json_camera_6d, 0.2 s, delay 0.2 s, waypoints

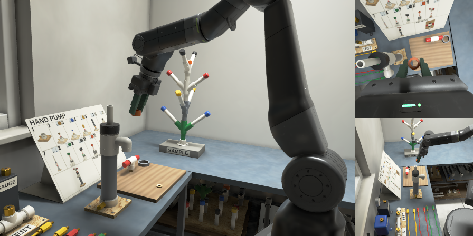R -140 -28 943, -37 86 34, 46 -15 87, 31. Base. Camera 476, 6 -98 -20
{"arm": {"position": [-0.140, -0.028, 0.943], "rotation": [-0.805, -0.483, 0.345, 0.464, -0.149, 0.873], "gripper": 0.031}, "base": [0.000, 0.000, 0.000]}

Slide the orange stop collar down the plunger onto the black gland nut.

{"arm": {"position": [-0.183, -0.071, 0.865], "rotation": [-0.844, -0.471, 0.257, 0.367, -0.158, 0.917], "gripper": 0.001}, "base": [0.000, 0.000, 0.000]}
